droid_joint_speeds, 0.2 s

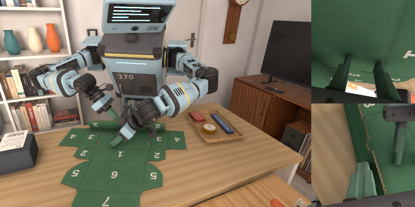R joints 110 32 -79 108 90 -57 -22, 486 16 59, 3 64 -76, 100 5 7, 0. L joints 120 29 -99 80 125 -54 118, 580 38 18, -9 -65 -75, 99 -14 0, 37. Torso joints 301. Base. Camera 1199 280 494, -89 -12 -43, -14 99 2

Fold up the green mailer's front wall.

[0.35, -0.04, -0.08, 0.41, -0.31, -0.36, 0.69, 0.64, -0.01, 0.00, 0.00, -0.01, 0.00, 0.00, -0.01, 0.65, 0.000, 0.000, 0.000, 0.00]
